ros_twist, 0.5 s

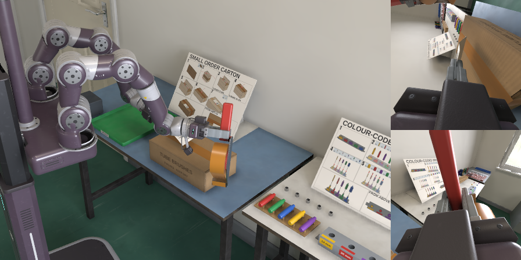R 505 -439 1080, 69 -72 -1, -67 -64 38, 26. L 476 -86 948, 35 -90 -27, -9 25 -96, 0. Base. Camera -345 -1601 2014, 45 71 -54, 85 -53 0

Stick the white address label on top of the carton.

right_twist: {linear: {x: 0.000, y: 0.000, z: 0.000}, angular: {x: 0.00, y: 0.00, z: 0.00}}
right_gripper: {position: 0.000}
left_twist: {linear: {x: 0.014, y: -0.107, z: 0.008}, angular: {x: 0.01, y: 0.03, z: -0.23}}
left_gripper: {position: 0.000}
cmd_vel: {linear: {x: 0.000, y: 0.000}, angular: {z: 0.000}}
